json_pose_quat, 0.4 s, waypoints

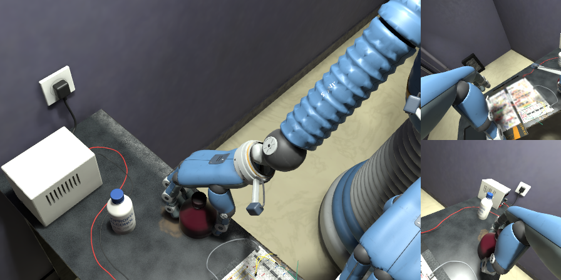R 794 -359 41, 17 5 -98, 26 -97 0, 79, tips 27 20 198, 37 124 199, 7 126 199, -22 119 194. L 768 -2 279, 0 0 -100, -100 0 0, 154, tips 26 17 196, 37 -167 199, 7 -168 200, -22 -169 194. Camera 1166 -15 982, -47 -40 -79, -69 73 4
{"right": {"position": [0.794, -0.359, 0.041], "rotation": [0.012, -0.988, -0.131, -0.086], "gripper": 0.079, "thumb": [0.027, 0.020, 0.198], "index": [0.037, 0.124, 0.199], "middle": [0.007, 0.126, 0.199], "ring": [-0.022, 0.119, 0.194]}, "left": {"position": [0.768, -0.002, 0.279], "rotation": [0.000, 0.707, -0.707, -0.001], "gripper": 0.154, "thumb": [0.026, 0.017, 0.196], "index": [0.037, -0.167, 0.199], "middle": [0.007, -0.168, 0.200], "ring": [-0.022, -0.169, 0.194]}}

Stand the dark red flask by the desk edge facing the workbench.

{"right": {"position": [0.793, -0.359, 0.038], "gripper": 0.087, "thumb": [0.027, 0.015, 0.198], "index": [0.037, 0.128, 0.200], "middle": [0.007, 0.130, 0.200], "ring": [-0.022, 0.124, 0.194]}, "left": {"position": [0.768, -0.002, 0.280]}}
